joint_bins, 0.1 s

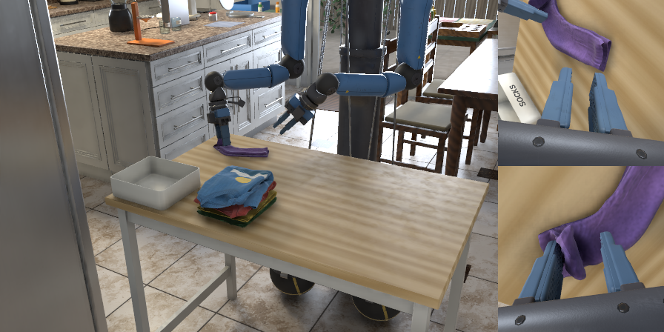R joints 38 -6 99 18 -93 2, 375 -360 804, 20 24 -95, 59 74 31, 42. L joints -41 -7 106 26 -61 53, 359 -140 888, 20 -68 -71, -20 68 -71, 22. Torso joints 734. Base. Camera 1888 573 1505, -80 -44 -41, -47 88 -3

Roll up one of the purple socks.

128 128 128 128 128 128 114 128 128 128 128 128 128 59 128 128 128 128
